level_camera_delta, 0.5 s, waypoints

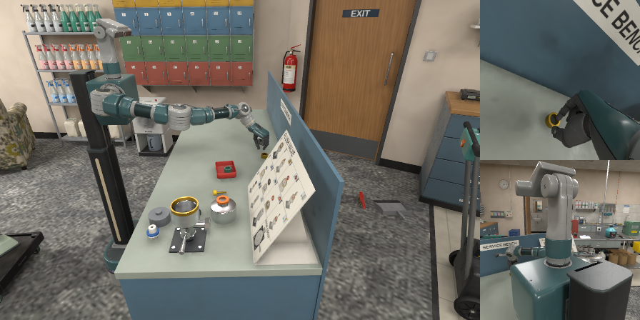R 106 593 1275, 0 100 1, 96 0 -27, 4, tips 15 33 124, 16 60 125, 6 44 74, -10 40 66, -22 40 59. Base. Camera 648, 0 46 89, 100 1 0

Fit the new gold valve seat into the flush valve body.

R504500495500500500499t500500500i500500500m500499499r500500500l500500500 B500500500
